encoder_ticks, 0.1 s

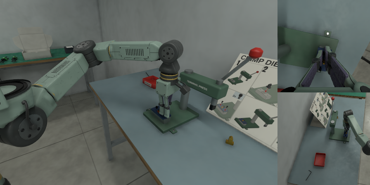R joints -26 108 81 102 71 94 18, 656 -229 66, 0 0 -100, -99 11 -1, 6. Torso joints 537. Base. Camera 211 -467 416, 67 58 -47, 65 -76 -1
1758,3279,2975,3204,2852,3118,2253,6,537,0,0,2048

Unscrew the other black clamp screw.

1755,3300,2992,3203,2836,3099,2073,0,537,0,0,2048
